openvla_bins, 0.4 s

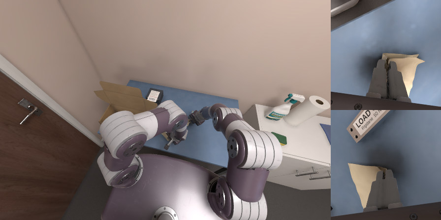R 197 83 952, -21 29 94, 61 78 -11, 2. L 34 196 874, -22 32 92, -62 -78 13, 7. Base. Camera 1672, 0 -57 -82

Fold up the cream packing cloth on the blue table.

144 149 126 128 129 127 9 144 150 126 138 122 134 14 128 128 128
